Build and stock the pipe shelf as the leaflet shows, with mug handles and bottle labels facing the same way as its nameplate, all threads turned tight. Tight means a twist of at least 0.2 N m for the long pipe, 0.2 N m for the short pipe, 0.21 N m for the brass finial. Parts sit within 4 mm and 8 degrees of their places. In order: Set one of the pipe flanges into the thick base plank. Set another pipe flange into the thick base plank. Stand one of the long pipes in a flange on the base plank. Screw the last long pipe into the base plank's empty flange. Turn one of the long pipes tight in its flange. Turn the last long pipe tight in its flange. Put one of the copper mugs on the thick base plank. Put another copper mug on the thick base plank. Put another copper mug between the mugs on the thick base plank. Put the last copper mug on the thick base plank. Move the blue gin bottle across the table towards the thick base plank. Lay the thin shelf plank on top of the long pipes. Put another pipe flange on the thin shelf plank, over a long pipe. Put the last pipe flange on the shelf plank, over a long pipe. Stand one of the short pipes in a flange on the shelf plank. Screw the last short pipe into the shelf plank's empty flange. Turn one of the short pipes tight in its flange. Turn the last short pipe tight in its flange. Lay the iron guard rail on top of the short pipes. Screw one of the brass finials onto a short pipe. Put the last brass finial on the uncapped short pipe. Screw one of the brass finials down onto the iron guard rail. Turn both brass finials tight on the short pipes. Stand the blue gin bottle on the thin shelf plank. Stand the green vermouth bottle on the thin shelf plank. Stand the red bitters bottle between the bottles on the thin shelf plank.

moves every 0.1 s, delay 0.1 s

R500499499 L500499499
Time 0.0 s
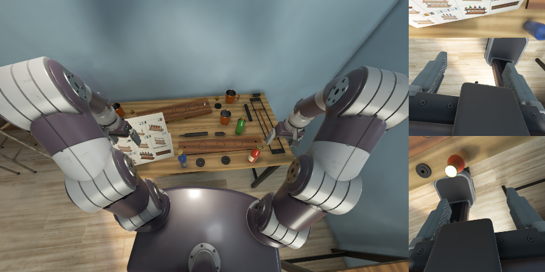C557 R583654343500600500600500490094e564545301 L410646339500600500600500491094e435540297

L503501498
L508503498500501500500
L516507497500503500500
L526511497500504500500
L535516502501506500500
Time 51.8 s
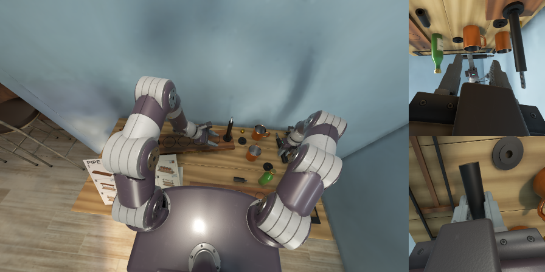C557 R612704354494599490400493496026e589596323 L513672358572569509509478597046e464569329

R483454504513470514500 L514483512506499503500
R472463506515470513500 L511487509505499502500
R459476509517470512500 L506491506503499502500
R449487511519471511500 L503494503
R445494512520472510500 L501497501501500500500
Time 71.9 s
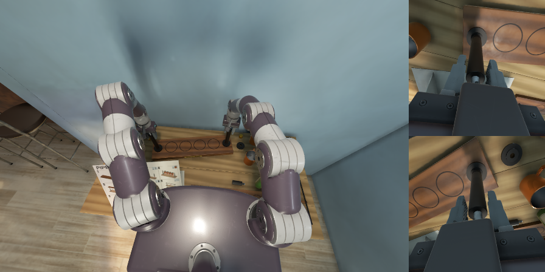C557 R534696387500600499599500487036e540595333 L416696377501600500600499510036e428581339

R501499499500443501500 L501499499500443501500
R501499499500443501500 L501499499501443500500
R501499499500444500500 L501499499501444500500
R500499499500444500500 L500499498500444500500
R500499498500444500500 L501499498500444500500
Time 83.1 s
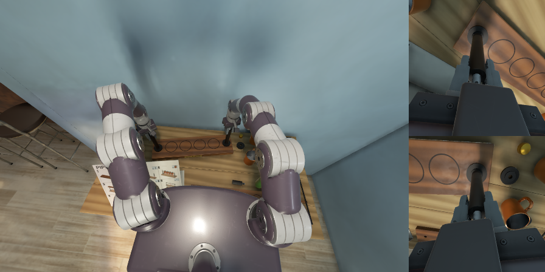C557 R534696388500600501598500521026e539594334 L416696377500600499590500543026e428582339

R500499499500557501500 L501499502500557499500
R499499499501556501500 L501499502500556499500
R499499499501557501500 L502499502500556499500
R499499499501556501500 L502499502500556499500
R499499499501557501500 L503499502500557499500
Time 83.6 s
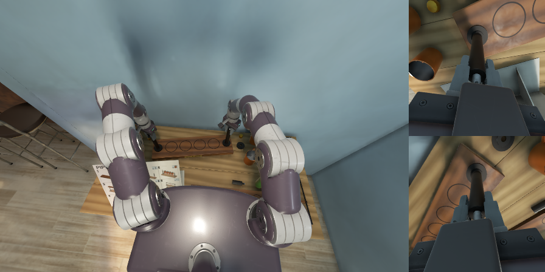C557 R534696388500600501568500427026e539594334 L415696377500600499584499445026e428582339

R499499499501556501500 L503499502500556499500
R499499499501556501500 L503499502500556499500
R499499499501557501500 L503499501499557499500
R499499499501556501500 L504499501499556499500
R499499499501555500500 L504499500499556499500
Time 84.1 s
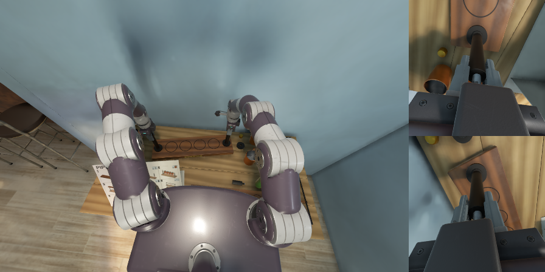C557 R534696388501600500472500404026e540594334 L415696377500600499495499400026e429582339

R500499499501556500500 L504498500499556499500
R500499499501554500500 L503498500499553500500
R500499499501536500500 L503498499499536500500
R500499499501514500500 L503498499500515500500
hold
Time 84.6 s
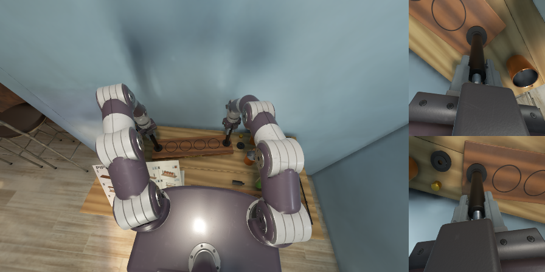C557 R534696387500600500407500463026e540594334 L416696377500600499418499442026e429582338

hold
R500499499501500500510 L503498499500499500510
hold
hold
hold
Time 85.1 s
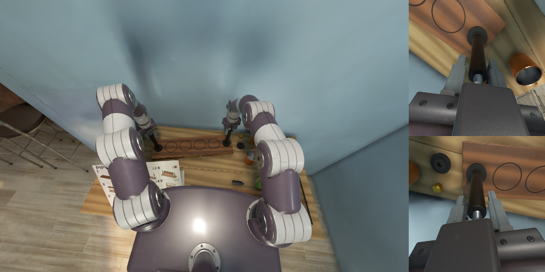C557 R534696387500600500406500466036e539594334 L416696377500600499417499445036e429582338

R500499499500498500500 L500499499500497500500
R500499499500487500500 L500499499500479500500
R501499499500475500500 L501499499500458500500
R501499499500469500500 L501499498500446500500
R501499499500467501500 L501499499500443500500
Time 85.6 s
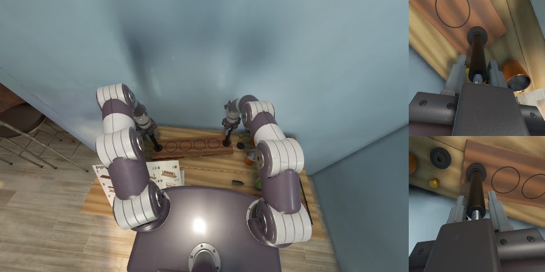C557 R534696387500600500414500449036e539594334 L416696377500600499437499422036e429582338

R501499499500467501500 L501499499500444501500
R501499499500467500500 L501499499500444501500
R501500498500467500500 L501499499501443500500
R501499498500467500500 L500499499501444500500
R501499498500467501500 L500498499500443500500
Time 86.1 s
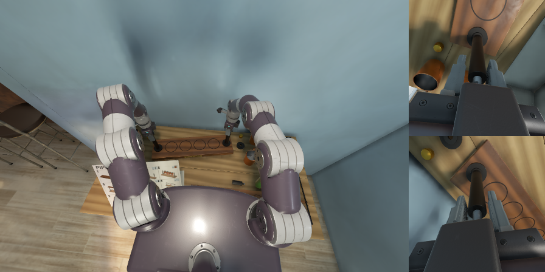C557 R534696387500600500458500409036e539594334 L416696377500600500534499406036e429582338

R500499499500467501500 L501498499500444500500
R501499499500467500500 L501499499500443500500
R501499499500467500500 L501499499500443500500
R501499499500467500500 L501499498500444501500
R501499499500467500500 L501499499500444501500
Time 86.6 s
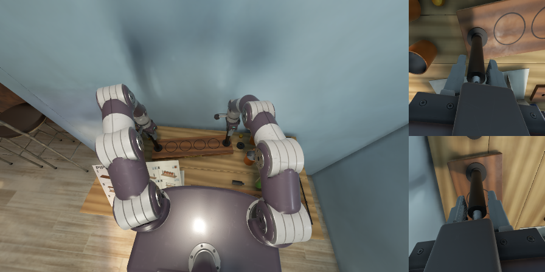C557 R534696387500600500518500402036e539594334 L416696377500600500598500482036e429582338

R501499499500467500500 L501499499501444500500
R500499498500468500500 L501499499501446500500
R500499498500479500500 L501498498500464500500
L501498499500485500500
hold
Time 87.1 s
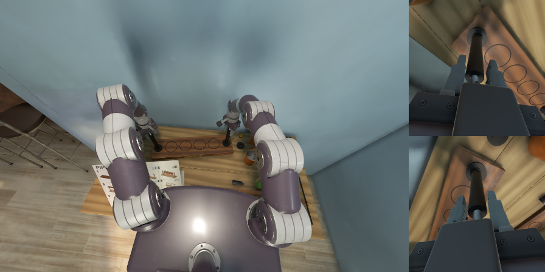C557 R534696387500600500566500425036e539594334 L416696377500600499575501567036e429582338

R501499499500500501477 L500499499500501500477
hold
L502499500501500500500
hold
R501499500500502500500 L502499500500502500500
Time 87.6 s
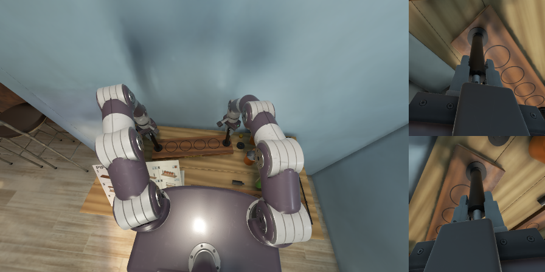C557 R534696387499600500567500426026e540594334 L416696377500600499573501569026e429582338

R501499500500511500500 L502499500500518500500
R501499500500521500500 L502499500500536500500
R501499500500526500500 L502499500500546500500
R501499499500525500500 L502499500500548500500
R501499499500518500500 L502499500500548500500
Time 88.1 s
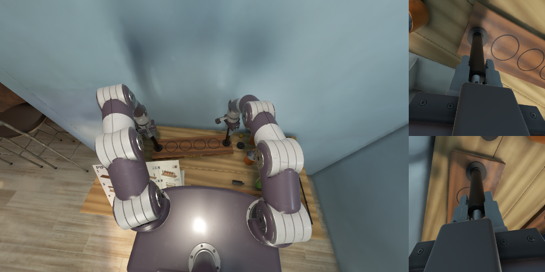C557 R534696388499600500542500409026e540594335 L416696377500600500597500524026e429582338

R501499499500511500500 L502499500500548500500
R501499499500508500500 L501499500500548500500
R501499499500507500500 L501499500500549500500
R501499499500507500500 L501499500500549500500
R501499499500507500500 L501499500499547500500
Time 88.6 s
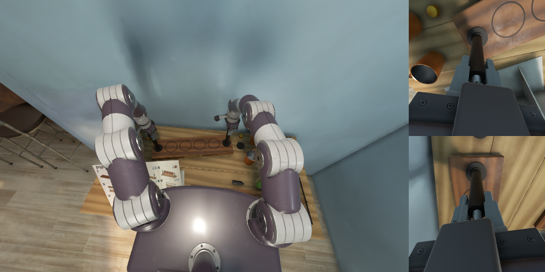C557 R534696387499600500524500403026e540594334 L416696377500600500581500442026e429582338

R501499499500507500500 L501499500499536500500
R501499499500506500500 L501499500500522500500
R501499499500507500500 L501499500500515500500
R501499499500507500500 L501499500500513500500
R502499499500507500500 L501499500500513500500
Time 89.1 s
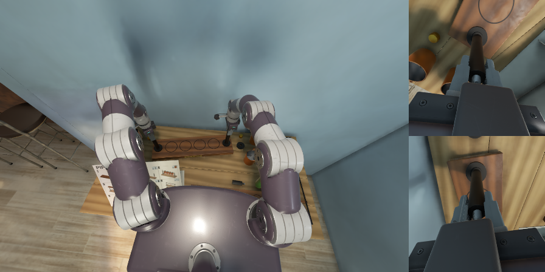C557 R534696388499600500511500401026e540594334 L416696377500600499544500410026e429583338

R502499499500507500500 L501499500500513500500
R501499499500507499500 L501499500500514500500
R501499499500507499500 L501499500500514500500
R501499499500505500500 L501499500500510500500
R501499499500503500500
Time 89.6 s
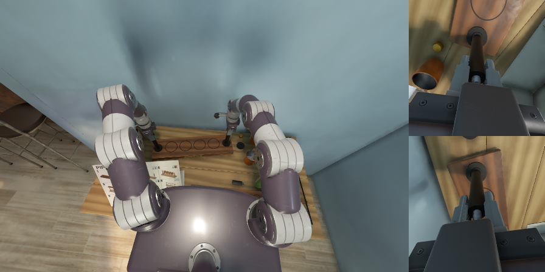C557 R534696388500600500500500400026e539594334 L416696377500600499524500403026e429583338

hold
hold
R501499499500501500512 L500499500500501500512
hold
L501499499
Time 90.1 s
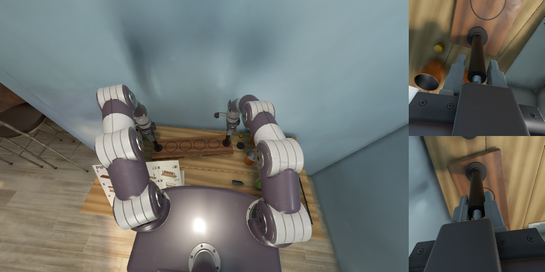C557 R534696388500600500499500400038e539594334 L416696377500600500523500403038e429583338

R501499498
L501498499500501500500
R501497498 L501494499
R501494499 L501488499
R501488499 L501477498
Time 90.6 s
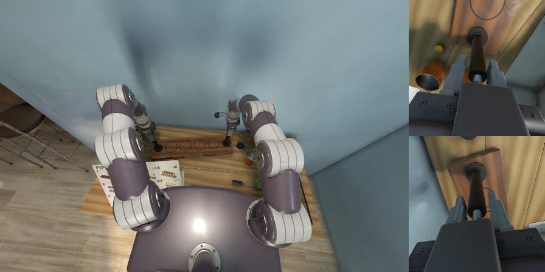C557 R534695387500600500498500400038e539594334 L416695377500600499521499402038e429582338

R501482499 L501468498
R501476498 L500460499
R501471498 L498457499
R501469499 L486459500500501500500
R500468499 L471465503500503499514
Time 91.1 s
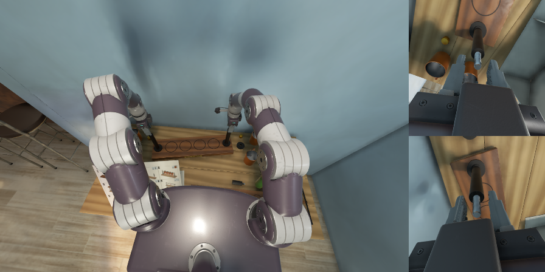C557 R534684387500600500498500400038e540586332 L415677377500600500521500402038e430570332

R500467495 L458478505499505499500
R500467492499500500515 L451493505499505500523
R501469488 L454514503500505500500
R502470486500500500524 L462530503500505500515
R503475486 L474536502500504501500
